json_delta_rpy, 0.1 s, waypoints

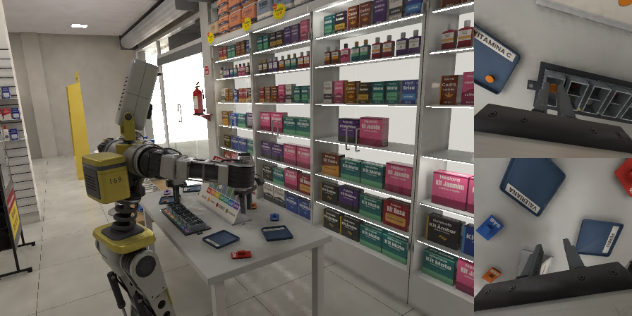R 379 -301 100, 0 0 -100, -97 -25 0, 40. L 344 171 50, 0 0 -100, -26 -97 0, 16. Base. Camera -534 -1210 589, 68 71 -20, 71 -70 -5

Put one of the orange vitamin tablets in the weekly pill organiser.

{"right": {"position": {"x": 0.0, "y": 0.0, "z": 0.2}, "rotation": {"roll": 0.0, "pitch": 0.1, "yaw": 0.4}}, "left": {"position": {"x": -0.3, "y": -0.6, "z": -6.0}, "rotation": {"roll": -0.2, "pitch": 0.0, "yaw": 0.1}, "grip": 0.12}, "base": {"forward": 0.1, "left": 0.0, "turn_left": 0.0}}
